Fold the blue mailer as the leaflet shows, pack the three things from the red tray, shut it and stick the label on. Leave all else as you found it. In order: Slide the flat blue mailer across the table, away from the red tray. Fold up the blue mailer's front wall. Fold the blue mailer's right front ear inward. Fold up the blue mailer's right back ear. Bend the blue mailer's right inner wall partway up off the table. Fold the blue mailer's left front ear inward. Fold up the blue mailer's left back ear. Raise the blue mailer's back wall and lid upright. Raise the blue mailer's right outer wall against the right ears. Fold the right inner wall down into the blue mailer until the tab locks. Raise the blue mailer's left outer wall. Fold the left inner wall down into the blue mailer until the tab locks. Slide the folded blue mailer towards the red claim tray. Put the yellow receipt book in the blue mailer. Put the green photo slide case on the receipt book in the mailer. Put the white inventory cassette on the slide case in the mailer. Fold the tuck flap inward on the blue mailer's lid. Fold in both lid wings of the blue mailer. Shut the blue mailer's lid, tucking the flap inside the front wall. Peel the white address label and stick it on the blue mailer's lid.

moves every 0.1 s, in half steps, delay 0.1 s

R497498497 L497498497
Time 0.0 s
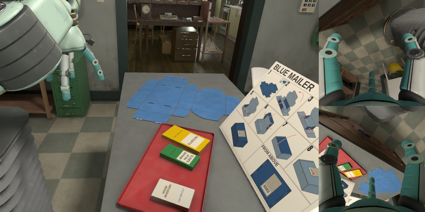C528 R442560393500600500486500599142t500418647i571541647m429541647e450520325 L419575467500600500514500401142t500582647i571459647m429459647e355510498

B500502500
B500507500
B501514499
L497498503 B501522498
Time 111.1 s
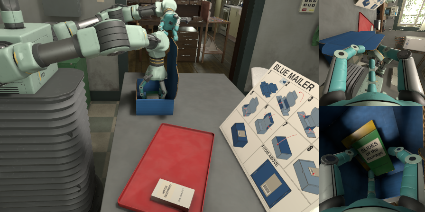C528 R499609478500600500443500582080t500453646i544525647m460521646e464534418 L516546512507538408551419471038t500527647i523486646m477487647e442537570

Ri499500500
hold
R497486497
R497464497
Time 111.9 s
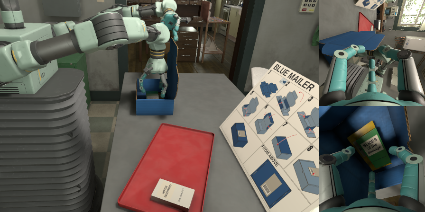C528 R499599477500600500443500582089t500448646i546526647m455526646e463529418 L516546512507538408551419471038t500527647i523486646m477487647e442537570

R499440381500524500500t500494501i505502500m495503501e481452405
R499468350500530500500t500494501e482470379
R502486339500534500500t500495500i504502500
R503496337500534500500m498501500
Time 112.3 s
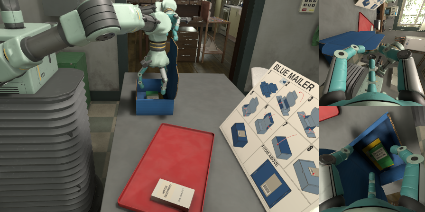C528 R500590460500600500454500589098t500443647i549528647m451528647e459520405 L516546512507538408551419471038t500527647i523486646m477487647e442537570

R505504339499536501500
R503512340499534501500
R505518339499534501500
R507520339500534500500
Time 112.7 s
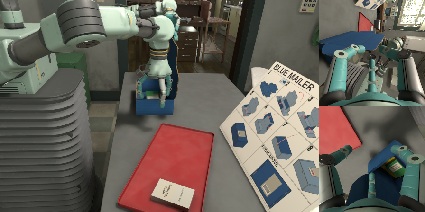C528 R501591434500600500473500596100t500442647i550528647m450529647e455520384 L516546512507538408551419471038t500527647i523486646m477487647e442537570

R513518339500536500500
R519514339500536500500
R523512340500536500500
R524512341499534499500
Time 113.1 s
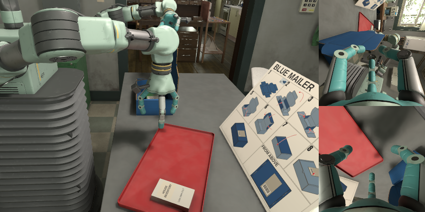C528 R503594408500600501492499600100t500442647i550528647m450529647e448524367 L516546512507538408551419471038t500527647i523486646m477487647e442537570

R524512341499534499500
R523512340497536500500e478534453
R523512340499536501500e484538462
R521512341499536501500e488542469
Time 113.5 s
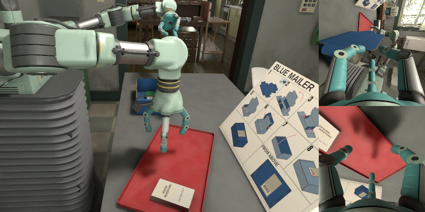C528 R507596382500600500512500599100t500442647i550528647m450529647e442528356 L516546512508538408551419471038t500527647i523486646m477487647e442537570

R523512343500536500500e498546479
R523512343499536499500
R517510368499530499500
R509504416
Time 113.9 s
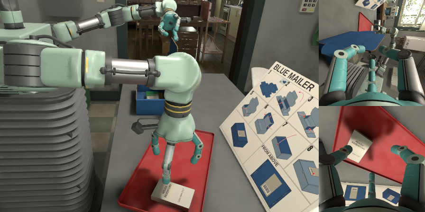C528 R512599356500600501531499595100t500442647i550528647m450529647e441535351 L516546512508538408551419471038t500527647i523486646m477487647e442537570

R503500463
hold
hold
hold
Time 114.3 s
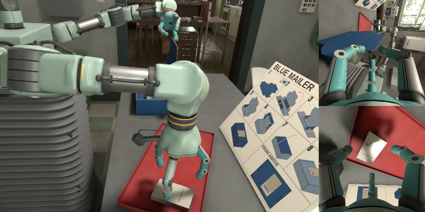C528 R513599349500600500537500593100t500442647i550528647m450529647e441537351 L516546512507538408551419471038t500527647i523486646m477487647e442537570

hold
hold
R497522509t500499500i501501500m499501500
R497546514
R496558513
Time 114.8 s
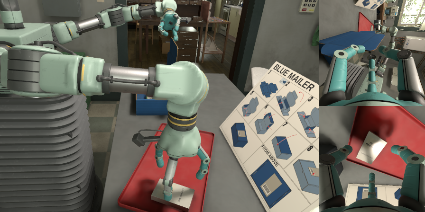C528 R513601349500600500536500593101t500441647i550529647m450529647e441537351 L516546512507538408551419471038t500527647i523486646m477487647e442537570

R499550507
R497542503
R497534503t500505500i497498500m503498500
R496524501t500513500i490494500m509494500
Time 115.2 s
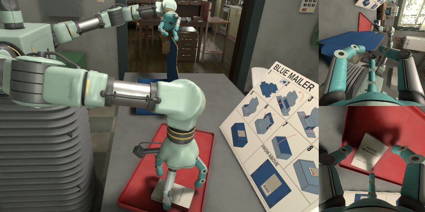C528 R513610350500600500537500593102t500441647i551529647m449530647e442542350 L516546512507538408551419471038t500527647i523486646m477487647e442537570

Rm509494500
Ri490494500m510494500
Rt500492500m510494500
Rt500501500i497498500m503498500
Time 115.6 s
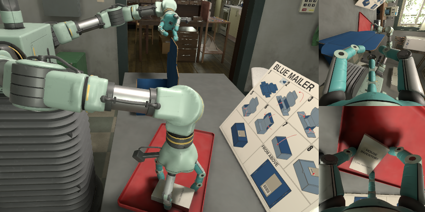C528 R513612350500600500537500593082t500451647i543525647m458525647e442543350 L516546512507538408551419471038t500527647i523486646m477487647e442537570

Rt500509499i491495499m507496499
Rt500518498i485491497m513493497
Rt500516497i483490496m515491496
Rt500517497i482488496m515489496
R499494501t500517497
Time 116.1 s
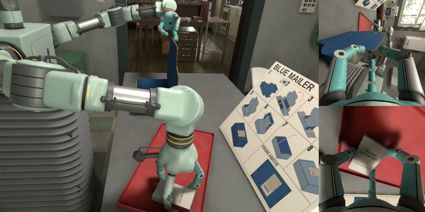C528 R513612350500600500537500593074t500452646i538524646m464522646e442543350 L516546512507538408551419471038t500527647i523486646m477487647e442537569

R499474501i484487496
R497448506
R493424521500492500500
R489416545500480500500
R484432585500462500500
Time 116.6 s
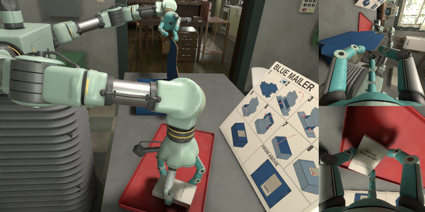C528 R513607351500600500536500593073t500452646i537524646m464522646e442540350 L516546512507538408551419471038t500527647i523486646m477487647e442537570

R480454618500446500500
R477472640500436500500
R474480649500432500500
R474482652500430500500
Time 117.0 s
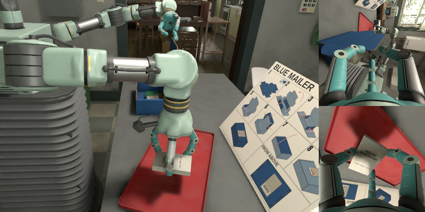C528 R510598367500600500511500599073t500452646i537524646m465522646e441534352 L516546512507538408551419471038t500527647i523486646m477487647e442537570

R474482652500430500500
R473482650500430500500i486486496m513488496
R473484650500430500500
R473484650501430501500e540476570
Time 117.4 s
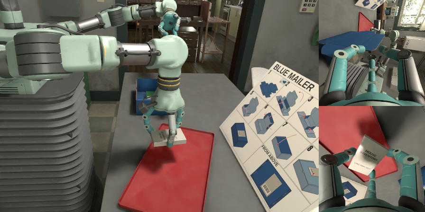C528 R507596391500600499472501596073t500452646i537524646m464522646e444530357 L516546512507538408551419471038t500527647i523486646m477487647e442537570

R473484650501432501500
R473482650501432501500
R473480650500432500500
R471478649500430500500
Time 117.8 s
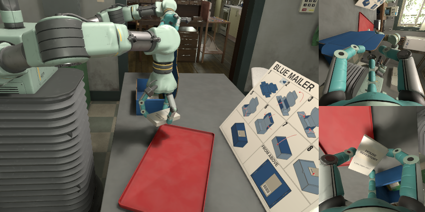C528 R503593415500600500438500579073t500452647i537523646m465522646e450526369 L516546512507538408551419471038t500527647i523486646m477487647e442537570

R473478647501432499500
R473482647503432500500
R476486647503432500500
R476492650500430500500
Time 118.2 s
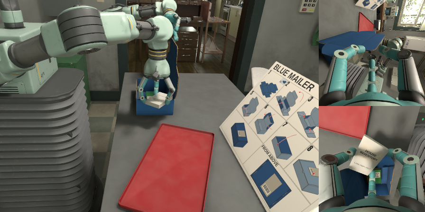C528 R499590439500600500413500549073t500452646i537523646m465522646e456523384 L516546512507538408551419471038t500527647i523486646m477487647e442537570

R476496650500430500500
R476502650500432500500
R478504642501436499500
R482504601501454499500
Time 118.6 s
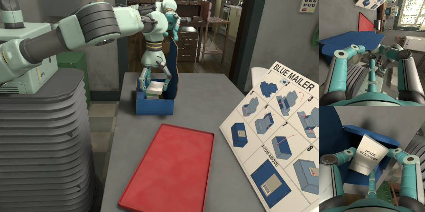C528 R496590464500600499401500512073t500452646i537523646m465522646e460523404 L516546512507538408551419471038t500527647i523486646m477487647e442537570

R489500554i486485496m512488497
hold
R497498500
hold
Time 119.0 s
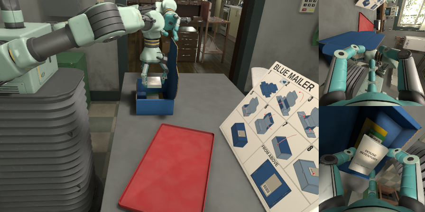C528 R494591477500600499400500492073t500452646i538523646m465522646e461524415 L516546513508538408551419471038t500527647i523486646m477487647e442537570

hold
hold
hold
R499498496
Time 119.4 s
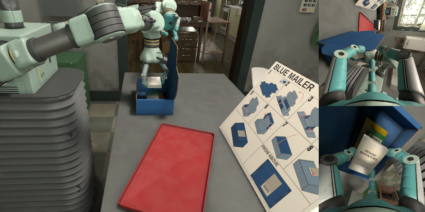C528 R494591477500600500400500492073t500452646i538523646m465522646e461524415 L516546512507538408551419471038t500527647i523486646m477487647e442537570

R499498493
hold
hold
Ri486486496m511487497
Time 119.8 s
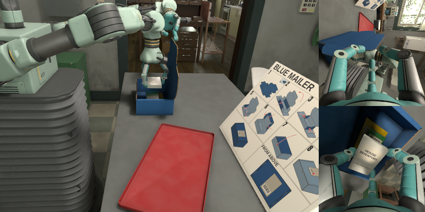C528 R494591477500600500400500492073t500452646i538523646m465522646e461524415 L516546512507538408551419471038t500527647i523486646m477487647e442537570

hold
hold
R499524499
R499548499
R499568499
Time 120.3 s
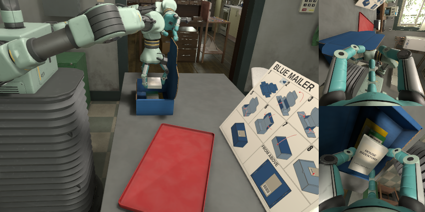C528 R494592477500600500400500492073t500451646i537523646m464521646e461524414 L516546512507538408551419471038t500527647i523486646m477487647e442537570

R499566499
R499554499
R499540499t500514498i490490498m508491498
R497524497t500505500i497496500m503497500
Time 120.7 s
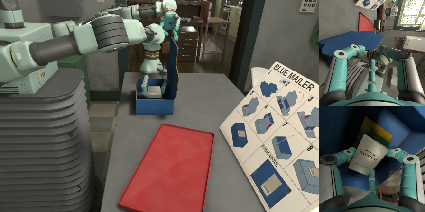C528 R494603477500600500400500492073t500451646i537523646m464521646e463530414 L516546512507538408551419471038t500527647i523486646m477487647e442537570

Rt500499500i501500500m499500500
Rt500498500i502501500m498501500
Rt500497500i503502500m497501500
Rt500497500i504502500m496502500
Rt500494500i509504500m489506500
